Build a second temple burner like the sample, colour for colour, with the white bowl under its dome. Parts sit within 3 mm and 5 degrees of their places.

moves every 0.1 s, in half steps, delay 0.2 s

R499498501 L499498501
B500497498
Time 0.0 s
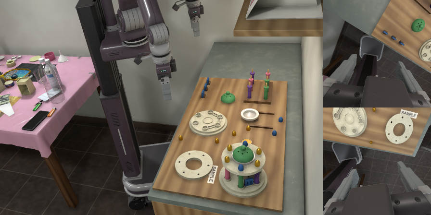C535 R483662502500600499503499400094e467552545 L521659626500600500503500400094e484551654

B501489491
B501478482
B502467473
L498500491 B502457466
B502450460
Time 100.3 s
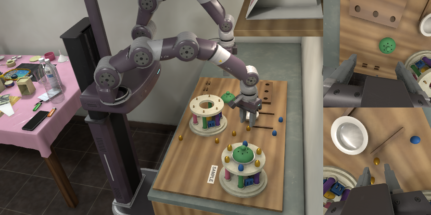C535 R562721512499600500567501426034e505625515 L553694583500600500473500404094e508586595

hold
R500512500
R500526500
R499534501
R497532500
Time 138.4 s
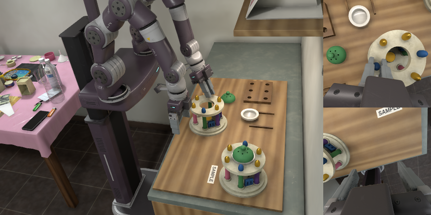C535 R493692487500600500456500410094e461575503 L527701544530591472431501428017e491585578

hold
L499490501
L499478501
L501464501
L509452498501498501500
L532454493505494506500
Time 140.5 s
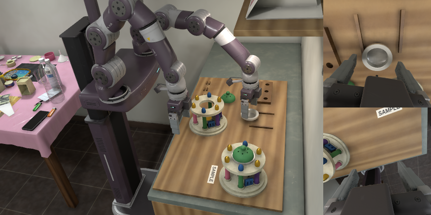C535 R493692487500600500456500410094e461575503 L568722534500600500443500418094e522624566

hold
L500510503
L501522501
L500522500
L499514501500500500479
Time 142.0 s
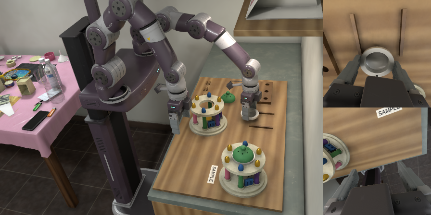C535 R493692487500600500456500410094e461575503 L568725533500600500443500418076e523627565

L493432501
L484408501
L467390500500504500500
L446388500500506500500
L422402500501510501500
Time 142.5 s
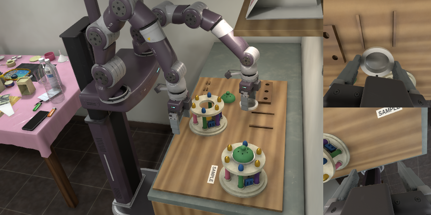C535 R493692487500600500456500410094e461575503 L566708533500600500443500418076e520616566

L398424500501514501500
L381452500501518501500
L374474501501520501500
L377494501500520503500
L390510500500520503500
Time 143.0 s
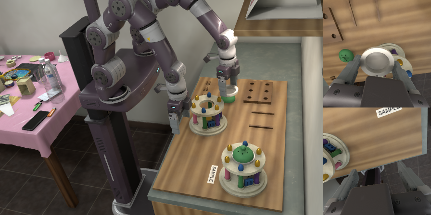C535 R493692487500600500456500410094e461575503 L542689532502600500433501425076e503591569

L418528501500516503500
L450540502501512501500
L477538502
L491528502
L497514503
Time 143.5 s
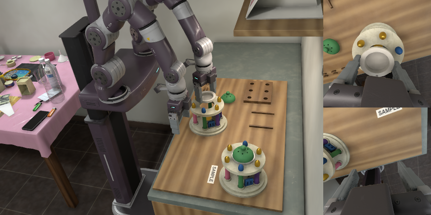C535 R493692487500600500456500410094e461575503 L521695532501600501424501435076e492586569

hold
hold
hold
hold
L501500501
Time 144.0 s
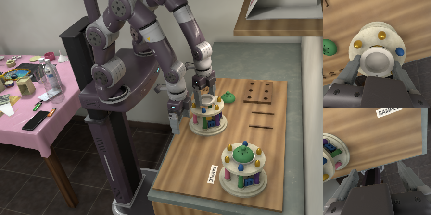C535 R493692487500600500456500410094e461575503 L520698532501600500424501436076e492588567

L503502500
L500504500
L499508501
L497508503
L497508503
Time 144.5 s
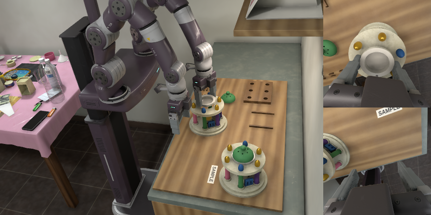C535 R493692487500600500456500410094e461575503 L521699532501600500424501436076e493589567

L499508501
L500508503
L500508503
L499508501
L499504501
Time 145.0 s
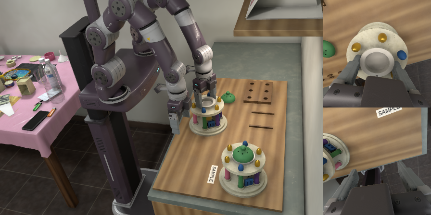C535 R493692487500600500456500410094e461575503 L521701532501600500424501436076e494591566

hold
hold
L499500501500500500514
hold
hold
hold
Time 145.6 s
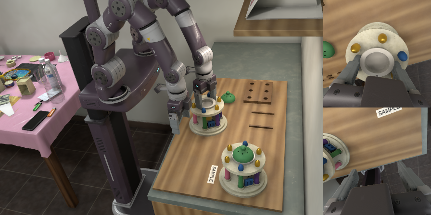C535 R493692487500600500456500410094e461575503 L521702532500600500424501436076e494591565

L498496504
L498484504
L501470504
L509450513500496500500
L520438531500488500500
L541450560500478500500
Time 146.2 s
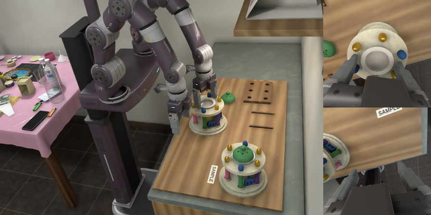C535 R493692487500600500456500410094e461575503 L521700532500600500423501436090e493590566

L559472584500470500460
L569498597500466500460
L571518600500464500460
L568532600503464500482
L566544597503464500500
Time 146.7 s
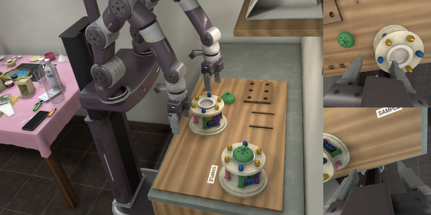C535 R493692487500600500456500410094e461575503 L531690545500600500436500423067e496583578

L557560584501470499500
L546572569500476497500
L530576545500484497500
L514568525501492499500
L504550510
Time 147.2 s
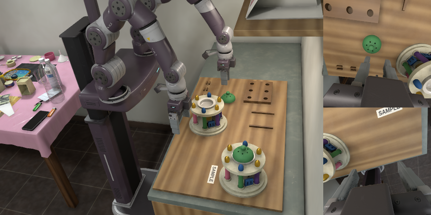C535 R493692487500600500456500410094e461575503 L549704570499600500463499407034e511592587

L500532503
L496514501
hold
L499500501
hold
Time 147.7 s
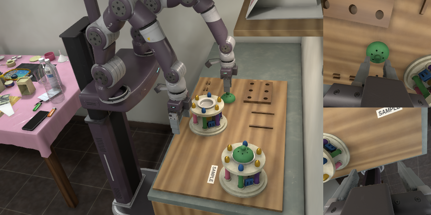C535 R493692487500600500456500410094e461575503 L551715573500600500466500406034e517600587

hold
L499508499
L497520497
L497526500
L499524501
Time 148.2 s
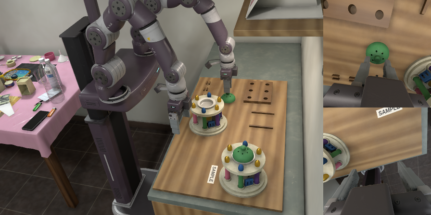C535 R493692487500600500456500410094e461575503 L551717573500600500466500406034e517601586

L499518501
L499510501499500499478
hold
hold
hold
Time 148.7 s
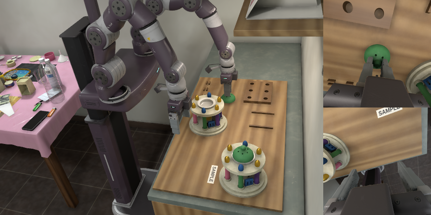C535 R493692487500600500456500410094e461575503 L551722573500600500466500406017e519605586

L497496500
L497484500500500500494
L499464499500502500500
L493432493500508500500
L485404484500516500500
L474390465501526501500
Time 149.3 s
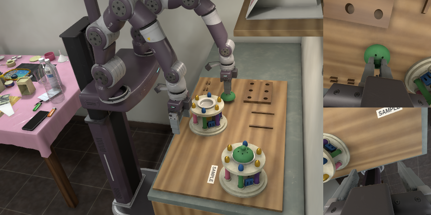C535 R493692487500600500456500410094e461575503 L551717573500600500465500406017e518602586

L460392447501534501500
L447404429501544501500
L438418419500550503500
L431432409500554503500
L426446403499556501500
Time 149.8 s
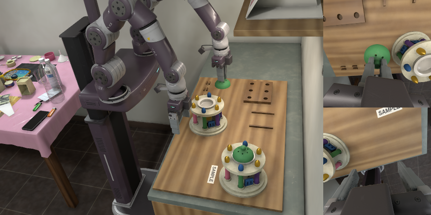C535 R493692487500600500456500410094e461575503 L543693562501600501443501418017e502585584

L426468403499554501500
L430488410499550501500
L445520433499538501500
L464542454499526501500
L481542479
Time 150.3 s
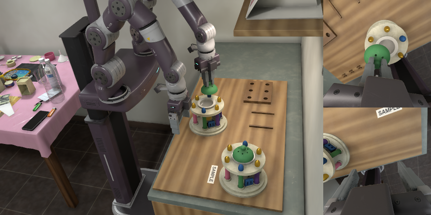C535 R493692487500600500456500410094e461575503 L524682536501600501410501456017e490580576

L492532494499506501500
L496516501
hold
hold
hold
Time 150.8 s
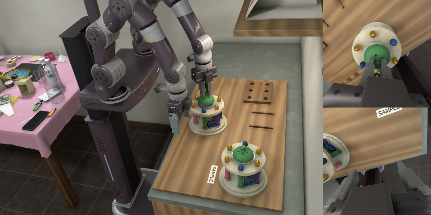C535 R493692487500600500456500410094e461575503 L520691532500600500407500465017e490585570

L500498503
L503500503
L503502503
L501506501
L499508501
L499510501
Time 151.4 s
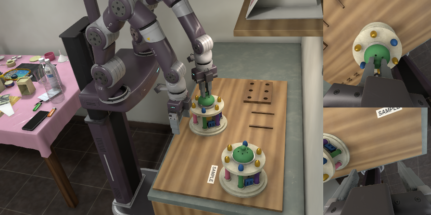C535 R493692487500600500456500410094e461575503 L521691532500600500407500465017e491585570

L497508503
L497504503
hold
L499500501
hold
